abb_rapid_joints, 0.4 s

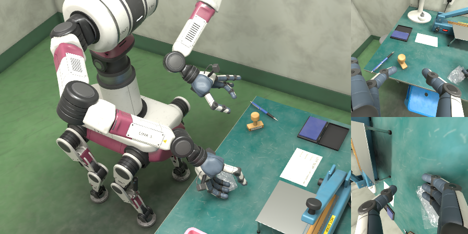R joints 111 47 50 85 -107 -20 -145, 742 -300 44, 60 22 -77, -72 -26 -64, 55, tips 0 -37 145, 23 35 147, 0 35 147, -23 35 147. L joints 119 -7 59 102 54 85 40, 599 -53 135, 77 17 -61, 22 -98 0, 55, tips 0 37 145, 23 -103 129, 0 -35 147, -23 -102 130. Torso joints 145. Camera 1226 -1113 1268, -46 56 -69, 83 54 -12
T_ROB_R: MoveAbsJ [111.4,47.0,50.5,85.4,-106.5,-19.8,-144.8], vmax, fine, tool0;
T_ROB_R: g_MoveTo 54.7;
T_ROB_R: Set_thumb [0.0,-37.3,145.0];
T_ROB_R: Set_index [23.0,35.3,146.9];
T_ROB_R: Set_middle [0.0,35.1,146.6];
T_ROB_R: Set_ring [-23.0,35.2,146.8];
T_ROB_L: MoveAbsJ [118.9,-6.9,59.5,101.6,53.9,85.3,40.3], vmax, fine, tool0;
T_ROB_L: g_MoveTo 54.6;
T_ROB_L: Set_thumb [0.0,37.0,144.8];
T_ROB_L: Set_index [23.0,-102.8,129.0];
T_ROB_L: Set_middle [0.0,-35.4,146.5];
T_ROB_L: Set_ring [-23.0,-101.6,130.1];
Set_torso [145.1];

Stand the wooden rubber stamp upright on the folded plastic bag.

T_ROB_R: MoveAbsJ [111.4,47.0,50.5,85.5,-106.6,-19.7,-144.8], vmax, fine, tool0;
T_ROB_R: g_MoveTo 54.1;
T_ROB_R: Set_thumb [0.0,-36.9,144.9];
T_ROB_R: Set_index [23.0,35.2,147.0];
T_ROB_R: Set_middle [0.0,34.9,146.6];
T_ROB_R: Set_ring [-23.0,34.9,146.8];
T_ROB_L: MoveAbsJ [114.1,-8.4,57.2,92.8,56.5,87.9,43.3], vmax, fine, tool0;
T_ROB_L: g_MoveTo 54.7;
T_ROB_L: Set_thumb [0.0,37.3,144.8];
T_ROB_L: Set_index [23.0,-103.1,129.2];
T_ROB_L: Set_middle [0.0,-35.4,146.6];
T_ROB_L: Set_ring [-23.0,-103.5,129.1];
